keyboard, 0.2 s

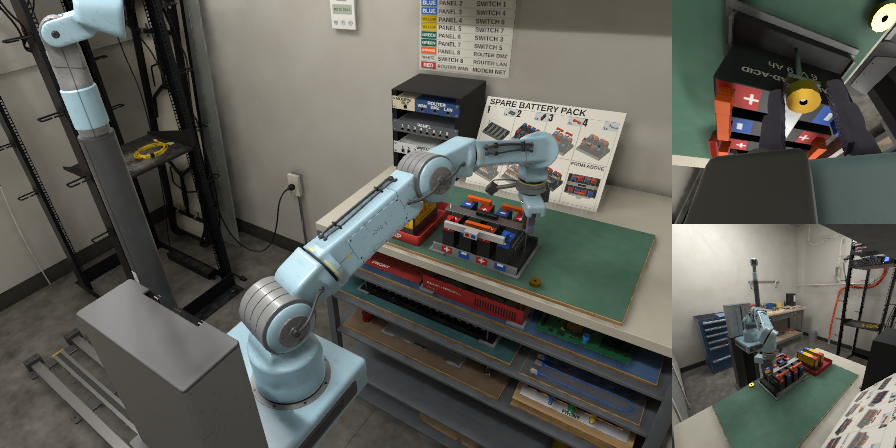R 426 706 1045, 0 100 0, -11 0 -99, 36. Base. Camera 836, -5 54 84, 100 9 0

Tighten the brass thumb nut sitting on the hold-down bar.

> a7 r1 s1 q24
